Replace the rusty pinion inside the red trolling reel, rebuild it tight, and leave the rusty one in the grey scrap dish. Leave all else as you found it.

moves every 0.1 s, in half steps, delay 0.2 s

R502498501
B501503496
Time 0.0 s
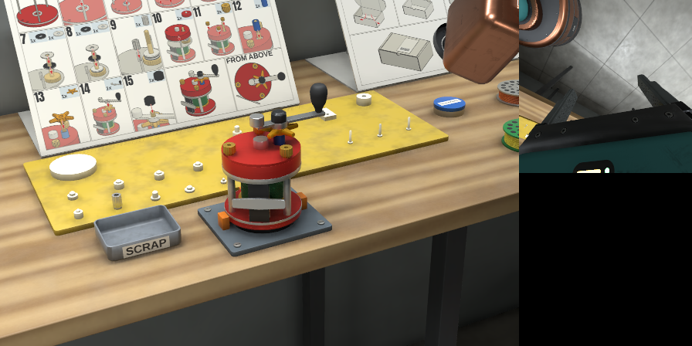C527 R569576381500600500476500403110

B503511486
B506523471
B510535457
B514544445
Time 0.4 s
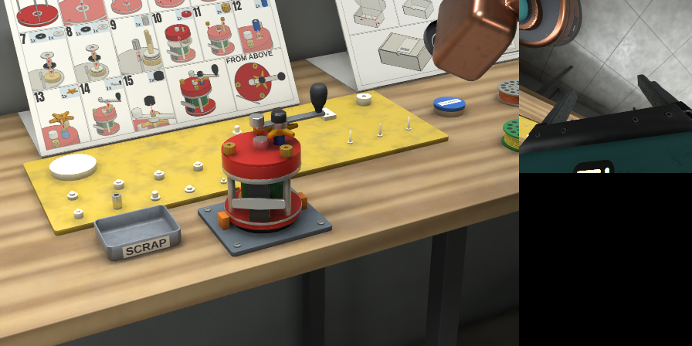C527 R565576383500600500472500404110

B517552435
B518557427
B520561422
B520561421
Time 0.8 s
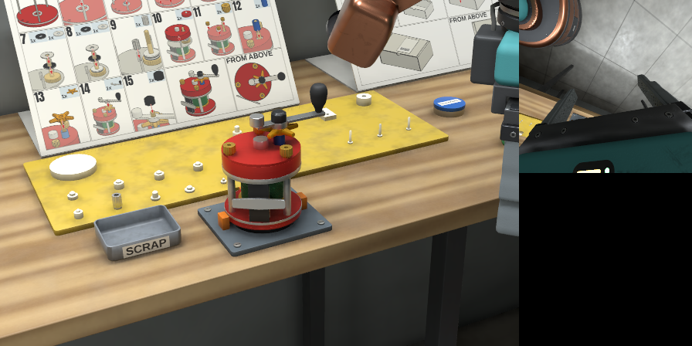C527 R537576391500600500453500412110

B520560423
B518556428
B516551436
B513542446
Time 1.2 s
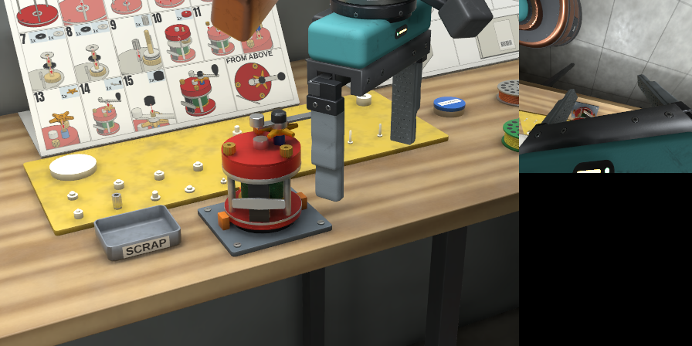C527 R514576404500600500437500422110

B510533458
B507521472
B503510487
hold
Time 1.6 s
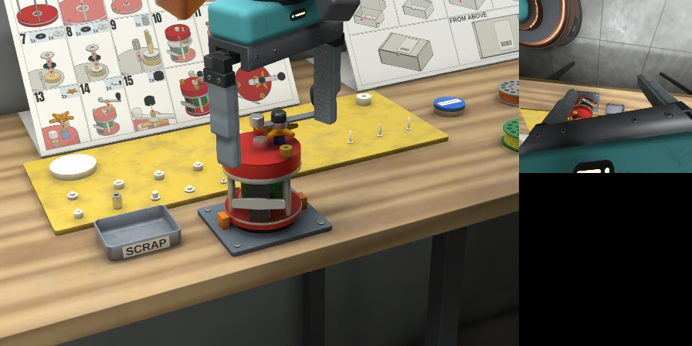C527 R500576415500600500428500431110

hold
hold
hold
hold
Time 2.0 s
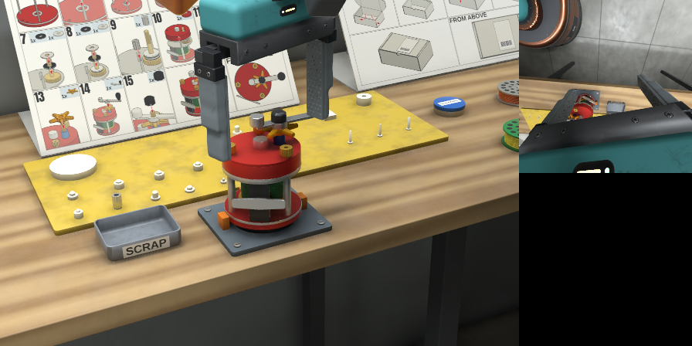C527 R500576416500600500428500431110

hold
R502496521500492500500
R501492545500484500500
R498490579500474500500
R496486605500466500500
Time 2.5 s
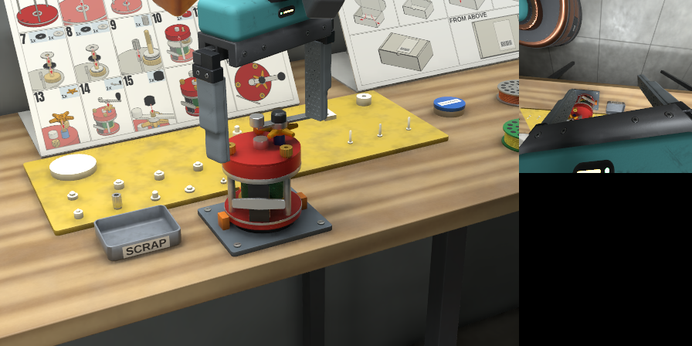C527 R500576417500600500429500430110

R494486627501458501500
R494484640501454502500
R494484646501452502500
R495482646500452500500
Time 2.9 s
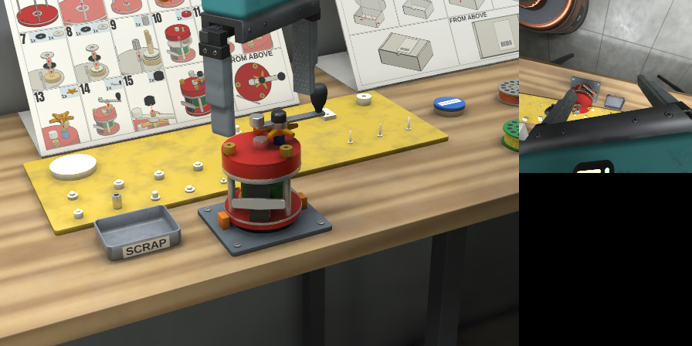C527 R498574433500600500443500418110

R494482636500454500500
R497484623500458500500
R498488598503466501500
R499490574503476501500
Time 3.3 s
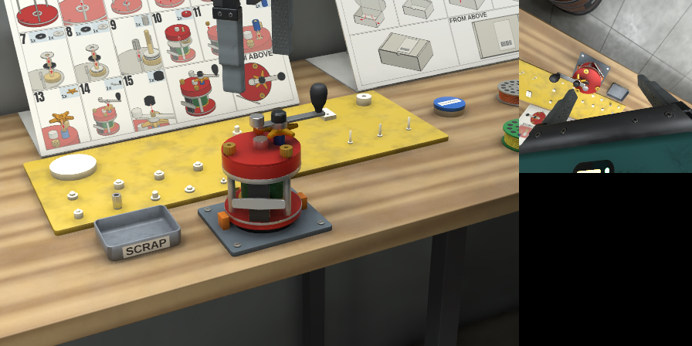C527 R497572455500600499465499406110

R502494545
R501494522
R502496508500498500500
R502496502
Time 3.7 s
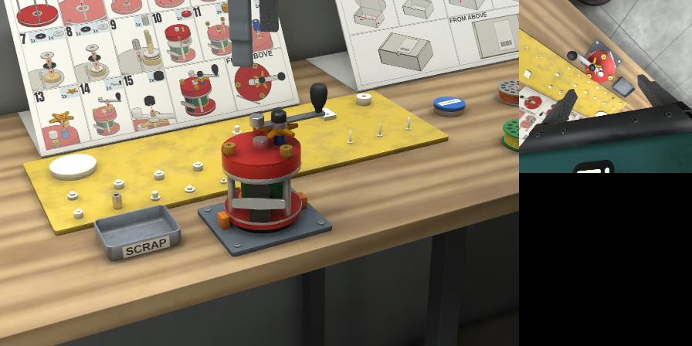C527 R497571466500600500478500402110

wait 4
R504496501
hold
R506494501
hold
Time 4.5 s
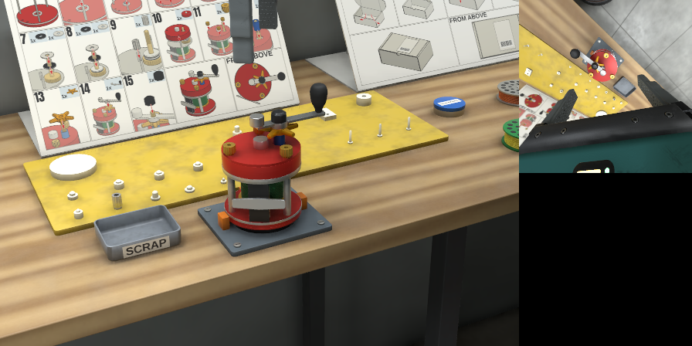C527 R497571467500600500478500402110

R504496499
hold
hold
E504508
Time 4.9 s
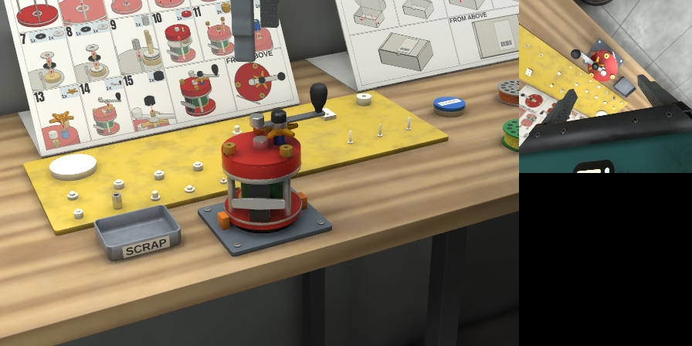C527 R497571467500600500478500402110

E515530
E532563
E550598
E565625
E572640
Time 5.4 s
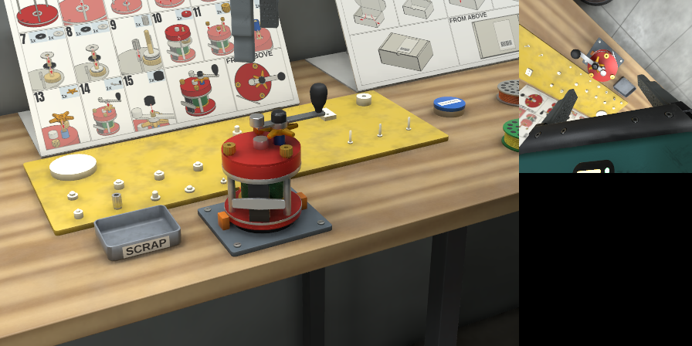C527 R497571467500600500478500402110

E571638
E562622
E547591
E528555
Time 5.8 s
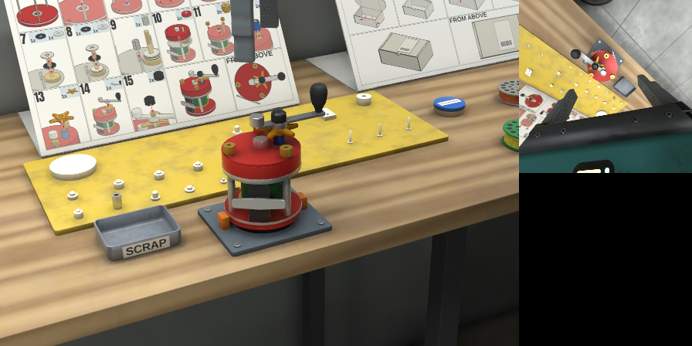C527 R497571467500600500478500402110

hold
hold
hold
hold
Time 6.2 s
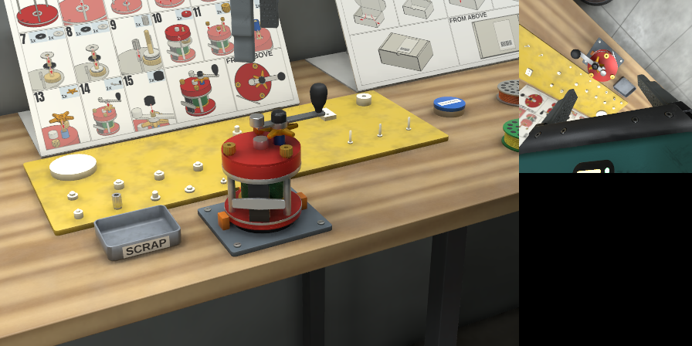C527 R497571467500600500478500402110

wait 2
R512516508500498500460
R520538518500498500460
R530564526500496500460
R533578528500496500460
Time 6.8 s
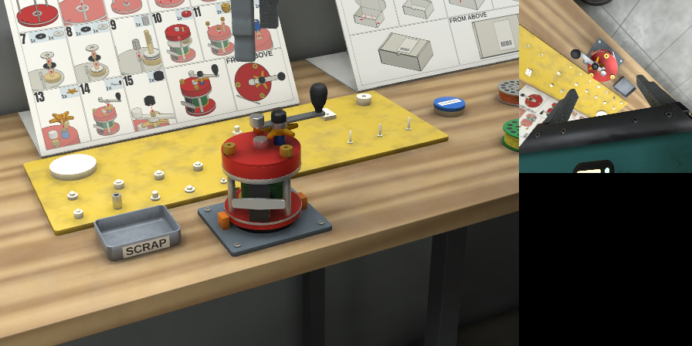C527 R498573468500600500479500402074

R527576523500496500469
R520564516
R512542508
hold
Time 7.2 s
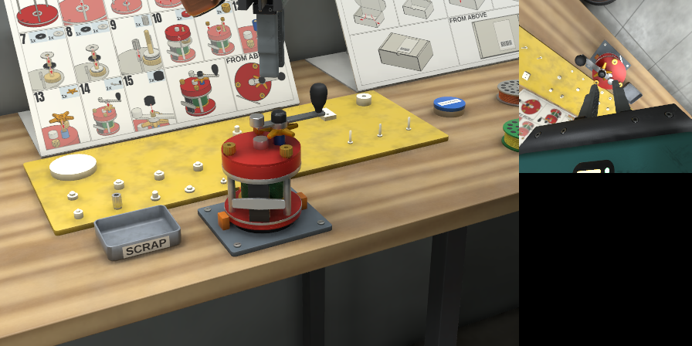C527 R501583471500600500481500402024

hold
hold
hold
R502512500
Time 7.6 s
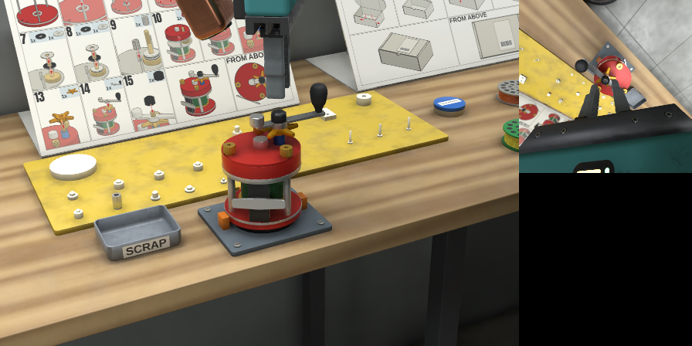C527 R502587472500600500481500402024

R502526500502502502500
R502536502
R502538502
R502532502
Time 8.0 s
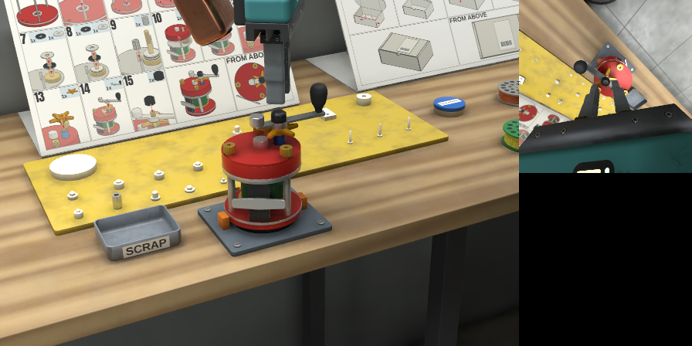C527 R502591472500600500481500402024

R502526500
hold
R502506500
hold
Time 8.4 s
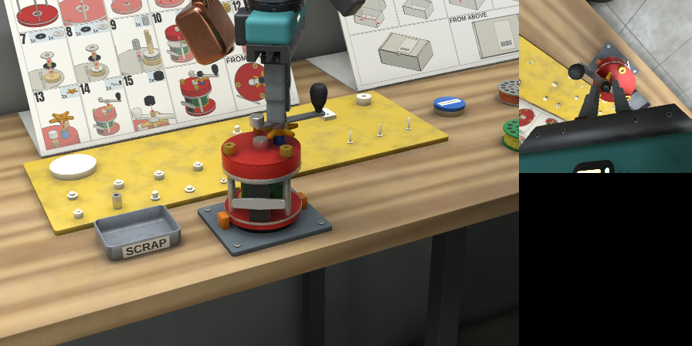C527 R502595472500600501480501402024

hold
R502498500500500500484
hold
hold
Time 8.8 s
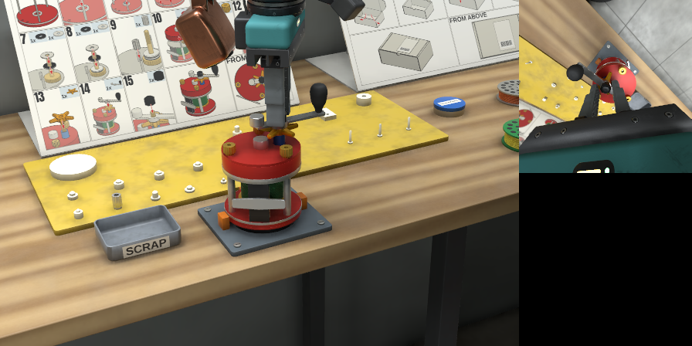C527 R502596472500600501480501402017

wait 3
R502496500500452500500
R502496500500406500500
R502496500498366500500
R502496500498350500500
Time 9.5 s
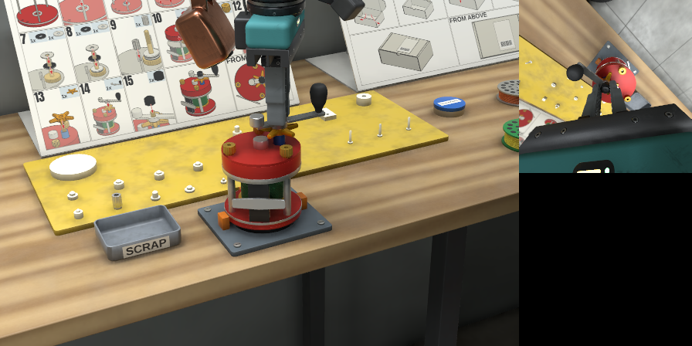C527 R502596472500600501489501401017

R502496500498344500500
R503496499500350500500
R503496499500390500500
R503496500500442500510
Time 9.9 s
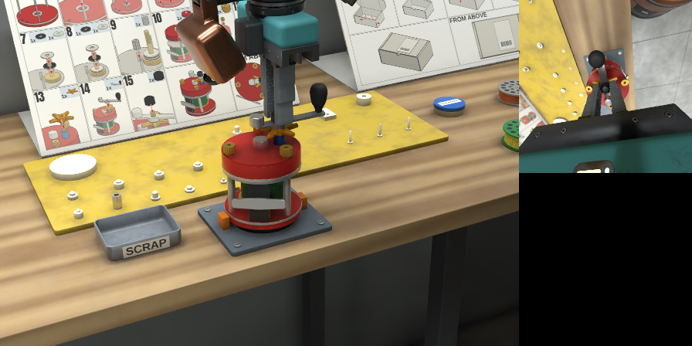C527 R502596472500600500570500429017

R503496500500518500507
R503496501500582500500
R503498501500626500500
R503498500500648500500
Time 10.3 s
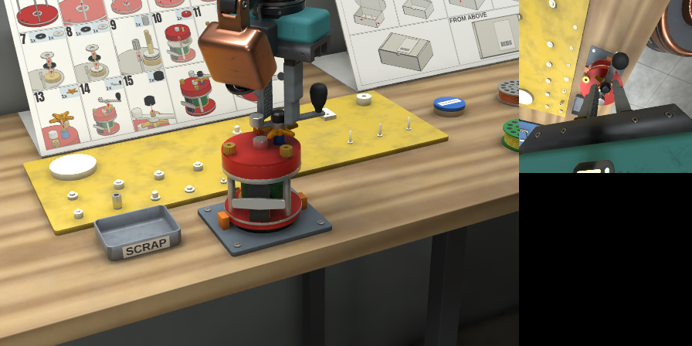C527 R502596472500600500581500442024

R503498500500654500500
R503498499499650502500
R502498499499610502500
R502498500500558502489
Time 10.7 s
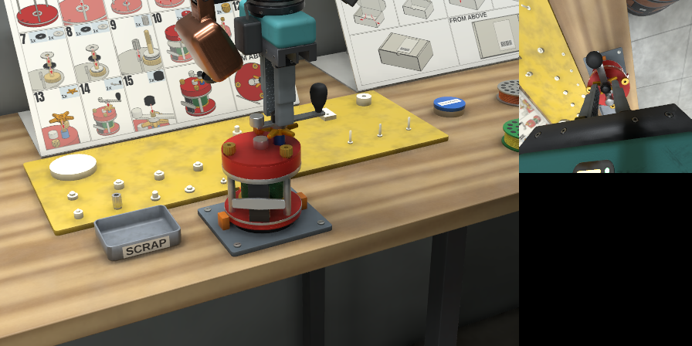C527 R502596472500600500519500402024

R502496500500482500500
R502496500502418500500
R502496500500374500500
R502496500500352500500
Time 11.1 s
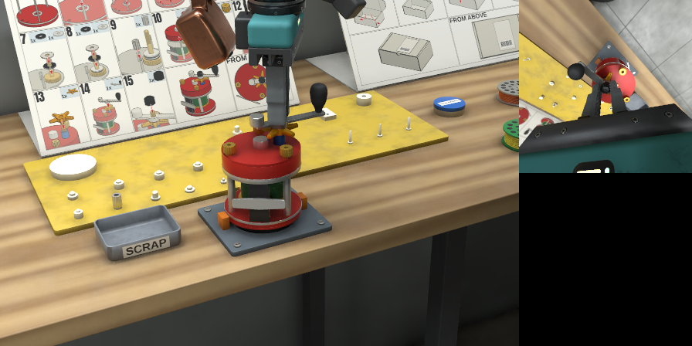C527 R502596472500600500491500400017

R502496500500346500500
R503496499500352500500
R503496499500390500500
R503496500500442500510
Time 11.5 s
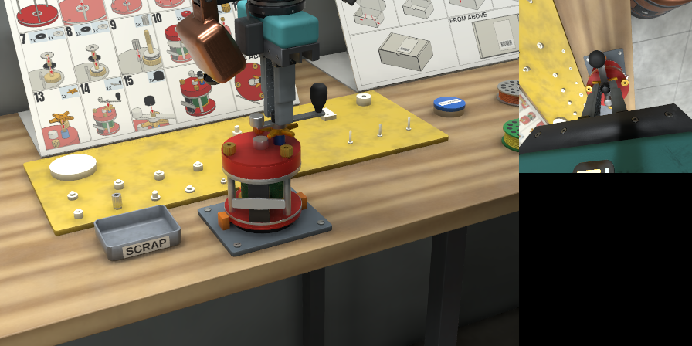C527 R502596472500600500570500428017

R503496500500518500507
R503498501500582500500
R503498501500626500500
R503498500500646500500
